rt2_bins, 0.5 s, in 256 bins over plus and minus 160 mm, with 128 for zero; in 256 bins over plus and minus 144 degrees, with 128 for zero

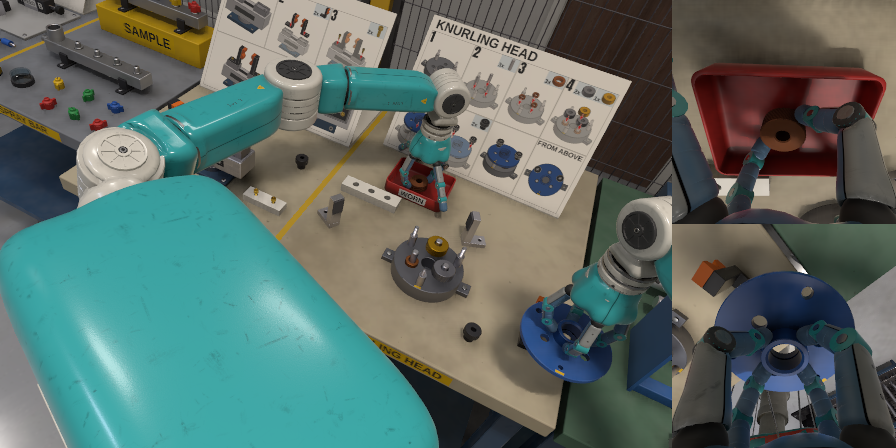R 459 -202 135, 0 -1 -100, -90 -44 1, 33, tips 0 -23 122, 24 0 123, 0 24 123, -23 0 122. L 629 210 25, 2 -1 -100, 94 -34 2, 34, tips 0 22 121, 98 0 106, 0 -26 126, -98 0 106. Base. Camera -79 -217 681, 52 47 -72, 76 -64 13

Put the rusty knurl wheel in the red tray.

0 128 128 128 128 128 128 218 128 128 128 128 128 128 128 128 128 128 128 128 128 128 125 128 128 128 191 128 146 133 128 128 128 128 109 133 128 128 128 128 128 128
